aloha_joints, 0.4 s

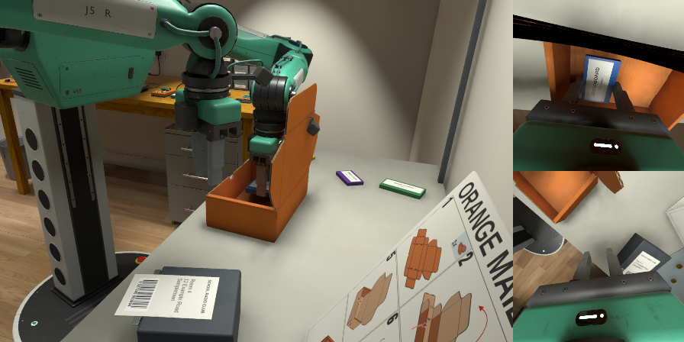R joints 102 34 -106 92 100 -81 -18, 627 -163 972, -2 0 -100, 96 -27 -2, 30. L joints 72 30 -85 98 75 -88 82, 569 93 840, -1 -1 -100, 24 -97 1, 57. Torso joints 615. Base. Camera 1009 -572 1213, -53 75 -39, 81 59 3
[1.263, 0.518, -1.489, 1.717, 1.301, -1.532, 1.436, 0.52, 1.778, 0.592, -1.846, 1.614, 1.751, -1.412, -0.310, 0.28, 0.615, 0.000, 0.000, 0.000]

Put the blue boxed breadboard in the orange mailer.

[1.227, 0.515, -1.503, 1.695, 1.264, -1.496, 1.425, 0.49, 1.777, 0.591, -1.846, 1.611, 1.751, -1.412, -0.312, 0.28, 0.615, 0.000, 0.000, 0.000]
